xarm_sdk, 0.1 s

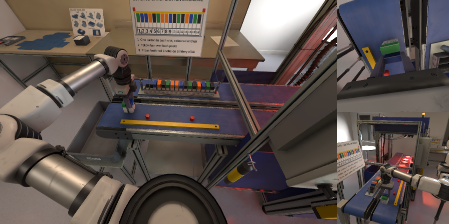R 684 230 957, -1 1 -100, 100 1 -1, 43. Base. Camera 248 6 1394, 66 5 -75, 8 -100 0
arm.set_servo_cartesian([684.0, 230.4, 956.6, -179.6, -0.3, 90.7])
arm.set_gripper_position(331)
base.move(0.0, 0.0, 0.0)

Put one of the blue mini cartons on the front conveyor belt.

arm.set_servo_cartesian([683.9, 230.4, 954.6, -179.7, -0.3, 90.7])
arm.set_gripper_position(478)
base.move(-0.1, 0.0, 0.0)
